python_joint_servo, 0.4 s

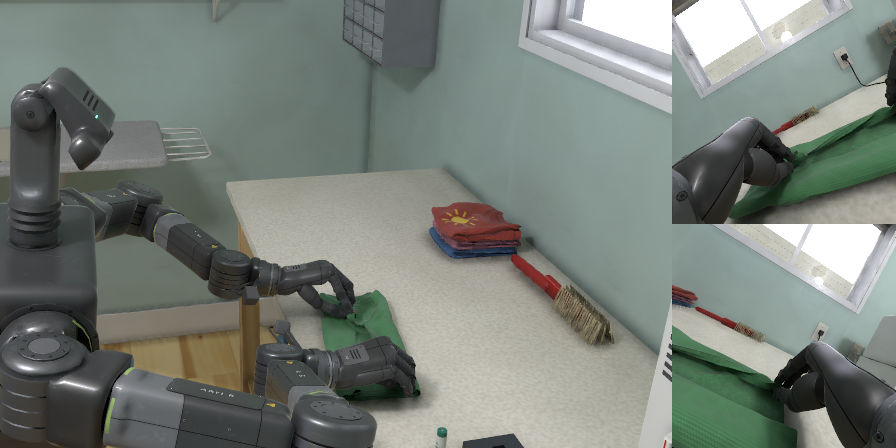R joints 89 26 -108 115 -6 -86 116, 560 -25 888, 67 16 -72, 74 -10 67, 0, tips 15 37 125, 21 53 126, 4 51 126, -13 48 122, -28 50 109. L joints 61 63 -76 128 -14 -55 97, 534 190 896, 66 -20 -73, -74 -1 -67, 0, tips 14 -40 125, 22 -52 126, 4 -51 125, -13 -48 122, -28 -50 109. Torso joints 215. Base. Camera 131 -1046 1638, 27 88 -40, 96 -28 3
right.servo_j([1.559, 0.456, -1.881, 2.011, -0.110, -1.500, 2.027])
right.gripper.move(0.000)
right.move_thumb(0.015, 0.037, 0.125)
right.move_index(0.021, 0.053, 0.126)
right.move_middle(0.004, 0.051, 0.126)
right.move_ring(-0.013, 0.048, 0.122)
right.move_little(-0.028, 0.050, 0.109)
left.servo_j([1.070, 1.099, -1.328, 2.242, -0.247, -0.963, 1.697])
left.gripper.move(0.000)
left.move_thumb(0.014, -0.040, 0.125)
left.move_index(0.022, -0.052, 0.126)
left.move_middle(0.004, -0.051, 0.125)
left.move_ring(-0.013, -0.048, 0.122)
left.move_little(-0.028, -0.050, 0.109)
torso.move(0.215)
base.move(0.000, 0.000, 0.000)

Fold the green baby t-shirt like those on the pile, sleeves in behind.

right.servo_j([1.576, 0.457, -1.883, 1.996, -0.093, -1.479, 2.030])
right.gripper.move(0.026)
right.move_thumb(0.015, 0.027, 0.124)
right.move_index(0.021, 0.067, 0.125)
right.move_middle(0.004, 0.067, 0.125)
right.move_ring(-0.012, 0.065, 0.122)
right.move_little(-0.028, 0.068, 0.109)
left.servo_j([1.085, 1.090, -1.322, 2.226, -0.223, -0.955, 1.684])
left.gripper.move(0.027)
left.move_thumb(0.015, -0.026, 0.124)
left.move_index(0.021, -0.068, 0.125)
left.move_middle(0.004, -0.066, 0.125)
left.move_ring(-0.012, -0.065, 0.121)
left.move_little(-0.028, -0.067, 0.110)
torso.move(0.217)
